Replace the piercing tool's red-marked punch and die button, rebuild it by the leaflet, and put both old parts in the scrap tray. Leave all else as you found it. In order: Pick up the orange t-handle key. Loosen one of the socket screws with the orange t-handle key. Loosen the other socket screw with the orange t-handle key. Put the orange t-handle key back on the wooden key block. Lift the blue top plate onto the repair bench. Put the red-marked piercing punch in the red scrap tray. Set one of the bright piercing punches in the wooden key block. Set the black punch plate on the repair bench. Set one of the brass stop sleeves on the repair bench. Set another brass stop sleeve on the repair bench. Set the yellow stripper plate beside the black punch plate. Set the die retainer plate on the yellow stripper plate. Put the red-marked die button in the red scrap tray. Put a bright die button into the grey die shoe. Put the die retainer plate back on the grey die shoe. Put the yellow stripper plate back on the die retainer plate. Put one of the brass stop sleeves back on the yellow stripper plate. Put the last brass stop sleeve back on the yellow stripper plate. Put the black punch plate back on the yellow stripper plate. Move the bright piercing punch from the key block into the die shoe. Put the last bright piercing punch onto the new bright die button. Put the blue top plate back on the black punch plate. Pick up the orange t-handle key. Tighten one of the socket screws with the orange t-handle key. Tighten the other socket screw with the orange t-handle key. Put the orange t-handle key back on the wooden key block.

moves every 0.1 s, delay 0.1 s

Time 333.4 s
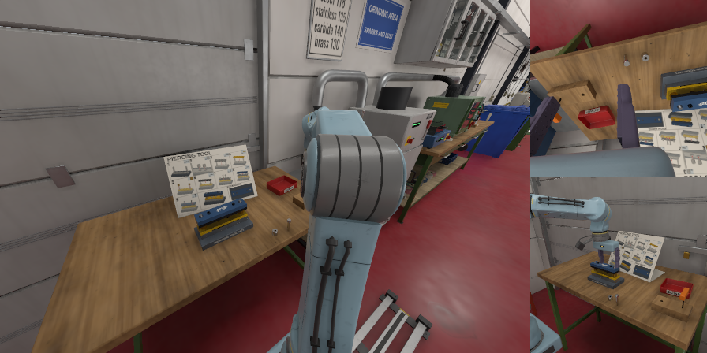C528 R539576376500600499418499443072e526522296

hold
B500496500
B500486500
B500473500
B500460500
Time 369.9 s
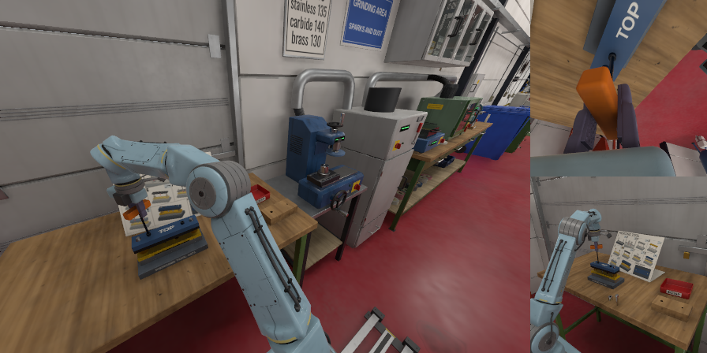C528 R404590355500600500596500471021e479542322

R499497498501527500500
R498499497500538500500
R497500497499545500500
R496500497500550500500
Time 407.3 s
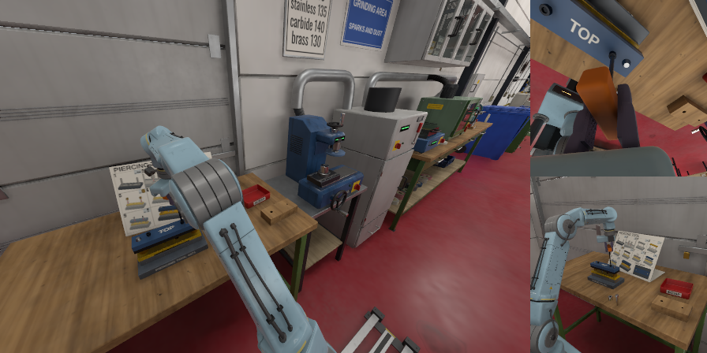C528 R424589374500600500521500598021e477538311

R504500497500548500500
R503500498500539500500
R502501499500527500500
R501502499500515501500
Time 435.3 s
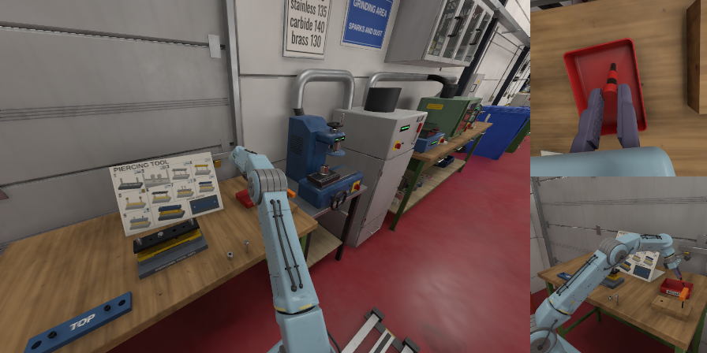C528 R491617448536588531565500424017e503563357

R500507501
R500515502
R500524503e503508507
R499528502e503509508
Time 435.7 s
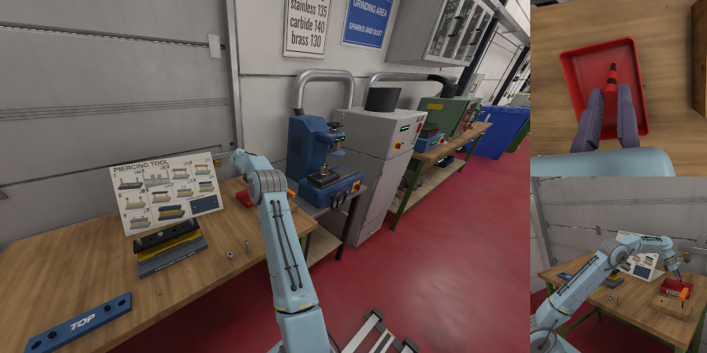C528 R491620448536588531565500424017e503564357

R496525499
R491521494
R489519491
R489521491
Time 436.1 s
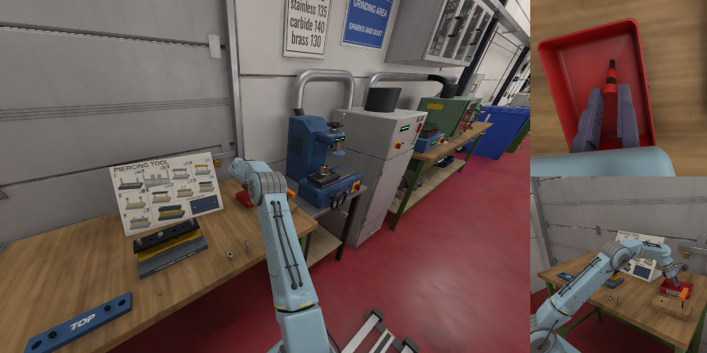C528 R489631448537588531565500424017e503566359

R491521493
R494516495
R497509497
hold
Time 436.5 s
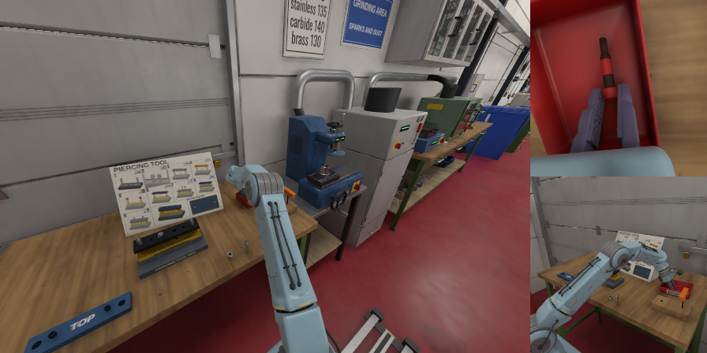C528 R485639444537588532565500424017e500567359

hold
R500500500499500500512
hold
hold
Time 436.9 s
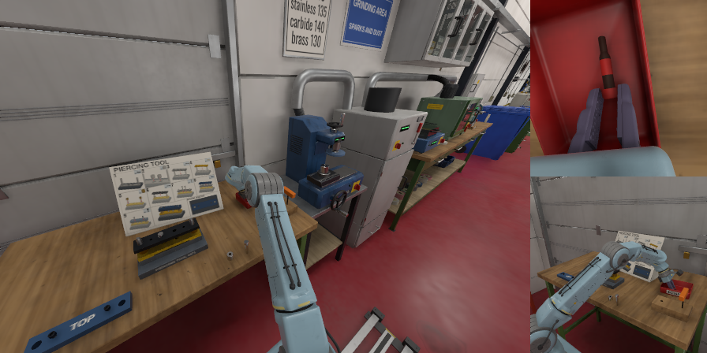C528 R485639444537588531565500424022e500567359

hold
hold
hold
R500492500
R501483499
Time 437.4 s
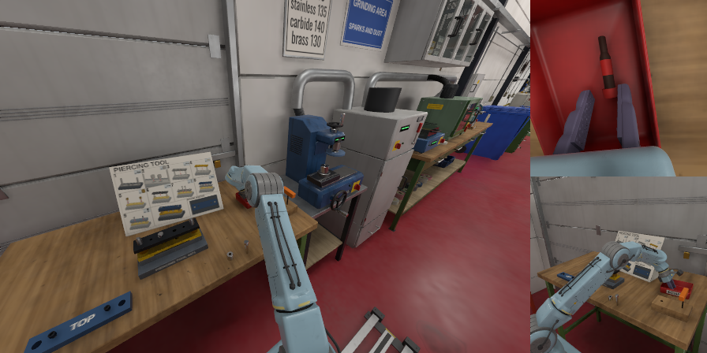C528 R485639444537588531565500424029e500567359

R500470498
R497461496
R487460486498501502500
R478465475497501504500
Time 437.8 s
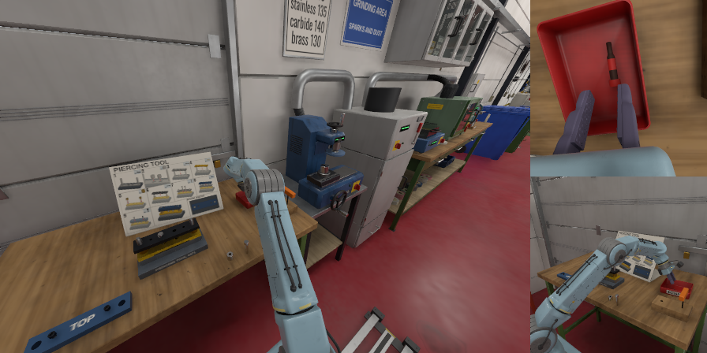C528 R484625443536588531565500424029e500563356

R471476467497501504500
R467485463496501505500
R464490461495501505500
R465493461496502505500e495486484
